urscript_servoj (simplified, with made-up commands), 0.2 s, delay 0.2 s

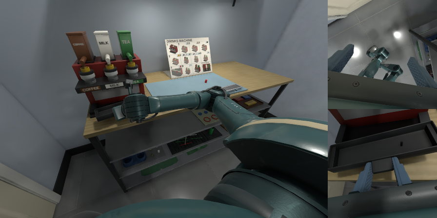R joints 72 40 -74 126 -151 93 79, 507 -126 65, 79 -2 -61, -3 -100 -1, 39. L joints 147 78 -116 109 -69 114 -108, 340 400 193, 0 -1 -100, 64 -76 1, 110. Torso joints 232. Base. Head -34 38. Camera 101 -48 372, 65 -44 -62, -56 -83 0
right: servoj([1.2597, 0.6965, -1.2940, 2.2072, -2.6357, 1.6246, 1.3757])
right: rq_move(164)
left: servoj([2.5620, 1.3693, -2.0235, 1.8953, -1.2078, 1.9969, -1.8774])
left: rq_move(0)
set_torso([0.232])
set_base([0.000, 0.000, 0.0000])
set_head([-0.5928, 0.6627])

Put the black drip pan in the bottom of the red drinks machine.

right: servoj([1.3666, 0.5000, -1.4700, 2.1009, -2.6477, 1.7905, 1.6340])
right: rq_move(186)
left: servoj([2.5623, 1.3696, -2.0231, 1.8960, -1.2069, 1.9969, -1.8766])
set_head([-0.5908, 0.6622])
